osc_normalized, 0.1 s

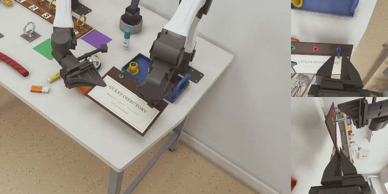R 418 193 105, 21 97 -14, 3 14 99, 4. L 338 357 112, -3 -13 -99, 8 99 -13, 20. Camera 974 633 884, -59 -29 -75, -58 81 13

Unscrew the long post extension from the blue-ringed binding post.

[0.000, 0.000, 0.000, 0.000, 0.000, 0.000, 1.00, 0.003, -0.001, -0.004, -0.010, -0.048, -0.359, 0.47]
